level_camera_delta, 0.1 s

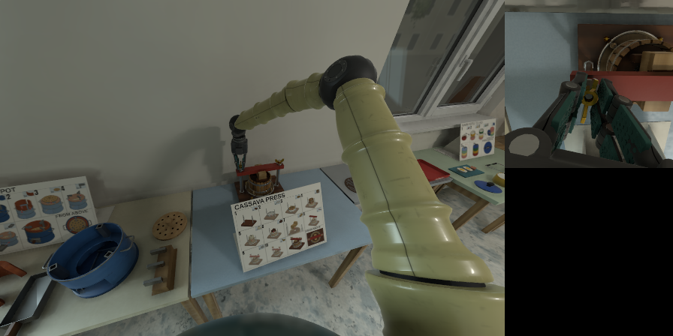R -65 535 748, 0 100 1, 100 0 -1, 17. Base. Camera 780, 0 60 80, 100 0 0

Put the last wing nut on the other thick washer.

R500506500500500500483 B500500500
